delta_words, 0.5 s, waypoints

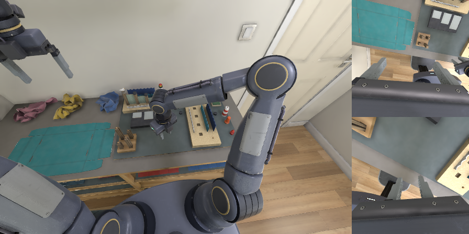R -50 558 330, 1 100 0, 75 -1 66, 36. L -399 249 355, 0 100 0, 97 0 22, 110. Base. Head -13 52. Camera 746, 0 79 61, 100 0 0

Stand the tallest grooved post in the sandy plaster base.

R left 170 down 12 away 40 ccw 35 L left 1 B500500500
